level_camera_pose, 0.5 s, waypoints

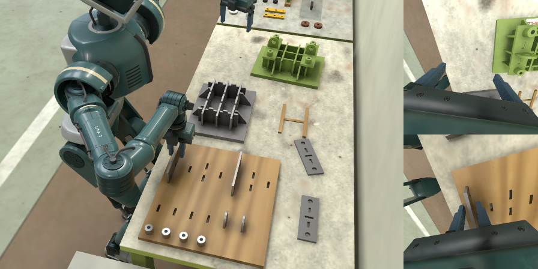R -77 974 883, -1 100 0, 97 1 -25, 26. L 137 856 1463, 0 100 1, 81 1 -58, 110. Base. Camera 1875, 0 71 70, 100 0 0
R481744471499600500597501475026 L534714616500600501581501442110 B500500500

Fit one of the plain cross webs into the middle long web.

R481744471500600500597500475000
